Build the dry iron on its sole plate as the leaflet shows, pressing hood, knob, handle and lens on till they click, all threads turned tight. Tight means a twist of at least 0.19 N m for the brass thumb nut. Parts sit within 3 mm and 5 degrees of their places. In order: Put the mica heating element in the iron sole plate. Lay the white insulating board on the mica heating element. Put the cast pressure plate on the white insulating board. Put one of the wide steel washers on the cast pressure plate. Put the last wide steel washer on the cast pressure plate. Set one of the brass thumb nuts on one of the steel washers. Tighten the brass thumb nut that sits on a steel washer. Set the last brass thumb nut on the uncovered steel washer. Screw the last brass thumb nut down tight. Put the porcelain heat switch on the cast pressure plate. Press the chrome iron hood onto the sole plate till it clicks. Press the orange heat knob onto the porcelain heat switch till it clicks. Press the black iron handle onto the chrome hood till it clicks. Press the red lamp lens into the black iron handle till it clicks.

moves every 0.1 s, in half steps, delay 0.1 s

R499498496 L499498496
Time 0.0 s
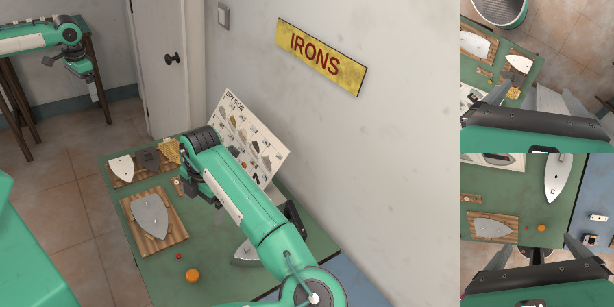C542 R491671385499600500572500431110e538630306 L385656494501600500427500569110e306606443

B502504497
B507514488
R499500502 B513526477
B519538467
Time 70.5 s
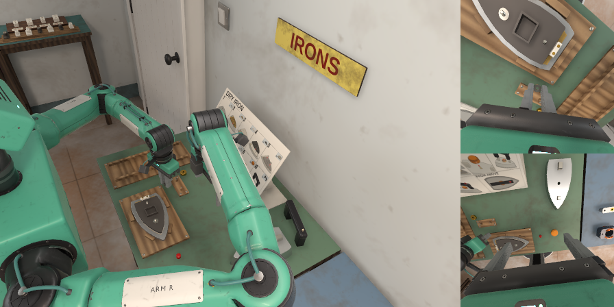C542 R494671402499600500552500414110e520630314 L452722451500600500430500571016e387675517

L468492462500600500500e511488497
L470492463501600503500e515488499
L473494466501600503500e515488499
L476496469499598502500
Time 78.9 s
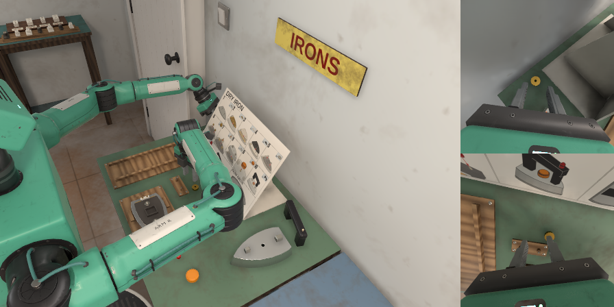C542 R475725463500600500575500434040e502658377 L501724548557579478465500407040e386673518

R518510470
R509508484
R504502493500500500500
hold
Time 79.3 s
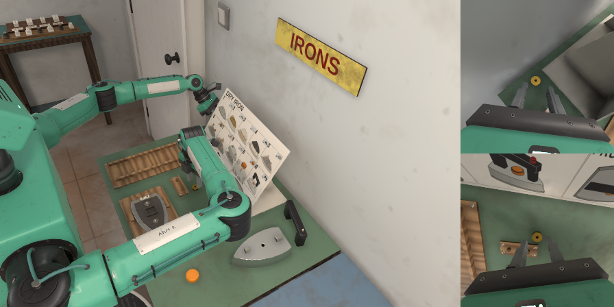C542 R479727459500600500573500431040e507658371 L501724548557579478465500406040e386673518

R499498497
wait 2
R499512497
R499526497
R499530497
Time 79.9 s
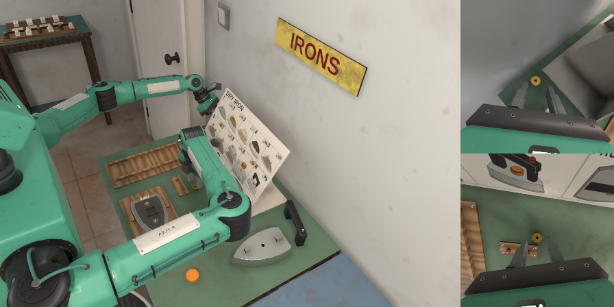C542 R479728458500600500573500431040e507659371 L501724548557579478465500406040e386673518

R499522497
R499510497
R499502497
hold
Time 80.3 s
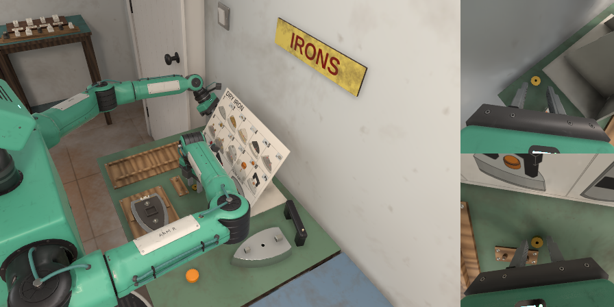C542 R479733458500600500573500431040e506662371 L501724548557579478465500406040e386673518

R499498497500500500475
hold
hold
hold
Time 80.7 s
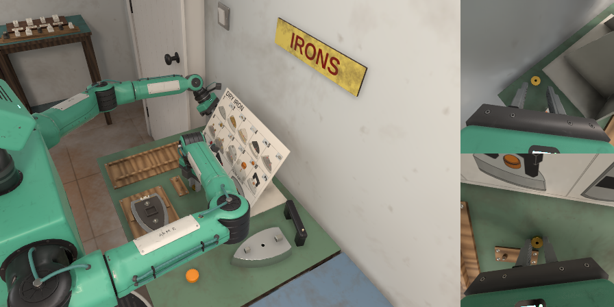C542 R478733459500600500573500431024e506662371 L501724548557579478465500406040e386673518

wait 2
R496476492
R490456484500498500500
R478450465500484500500
R465458446500464500500
